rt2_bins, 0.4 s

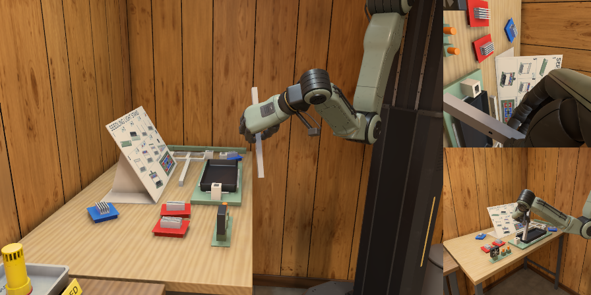R 494 -56 245, -33 -72 -61, 93 -34 -11, 11, tips 19 39 149, 27 69 150, 6 69 150, -16 67 145. Base. Camera 1020 810 489, -41 -87 -27, -91 42 1

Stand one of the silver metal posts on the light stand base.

0 128 128 128 128 128 128 255 128 128 128 128 128 128 128 128 128 128 128 128 128 128 128
